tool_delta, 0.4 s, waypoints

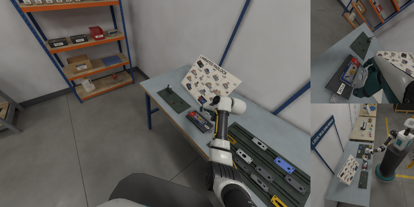R 330 594 458, 17 98 11, -55 1 84, 49, tips 15 3 125, 15 89 126, 7 45 63, -10 42 56, -22 42 51. Base. Camera 691, 0 73 69, 100 0 0

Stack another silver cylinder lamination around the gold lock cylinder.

R507525505500500501484t501516500i501483500m500499501r500499501l500500500 B500500500
